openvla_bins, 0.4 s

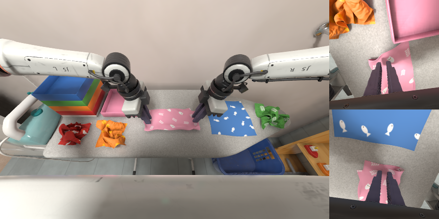R 141 39 502, -20 57 80, 0 82 -58, 13. L -73 44 487, 18 58 80, 6 -82 58, 13. Base. Head 0 55. Camera 1344, 0 -58 -82

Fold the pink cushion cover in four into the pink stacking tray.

118 120 134 129 128 128 27 126 120 121 130 150 170 56 128 128 128 128 128
